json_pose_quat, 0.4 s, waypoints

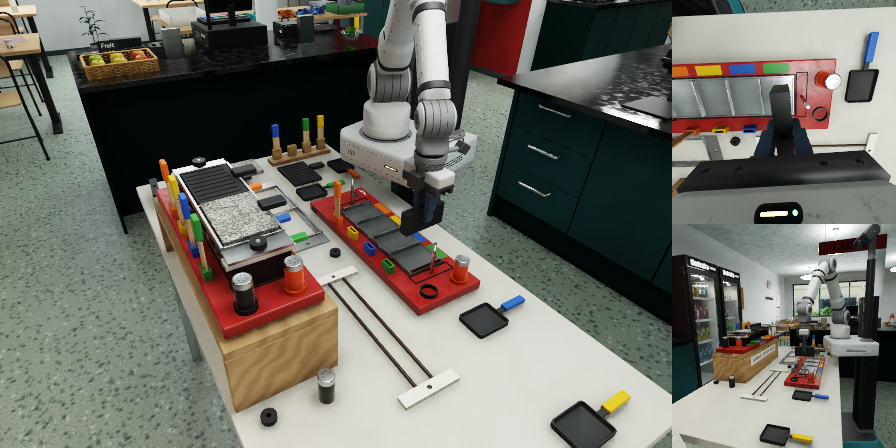R 366 357 179, 0 0 -100, 22 98 0, 21. Base. Camera 1109 808 719, -59 -58 -56, -70 72 0
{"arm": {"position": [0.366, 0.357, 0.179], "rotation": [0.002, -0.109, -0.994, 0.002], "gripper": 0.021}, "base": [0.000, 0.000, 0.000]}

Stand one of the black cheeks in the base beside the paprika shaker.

{"arm": {"position": [0.371, 0.395, 0.173], "rotation": [-0.001, -0.140, -0.990, -0.001], "gripper": 0.001}}
